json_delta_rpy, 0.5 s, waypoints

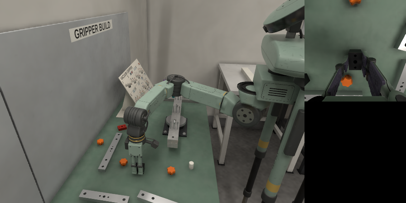R 631 264 24, 0 0 -100, -22 98 0, 31. Base. Camera 355 824 644, 31 -84 -45, -94 -35 -1

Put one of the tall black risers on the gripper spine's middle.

{"arm": {"position": {"x": -16.6, "y": -99.3, "z": 92.6}, "rotation": {"roll": -0.3, "pitch": -0.3, "yaw": -0.5}, "grip": 0.17}, "base": {"forward": -0.2, "left": -0.1, "turn_left": 0.0}}
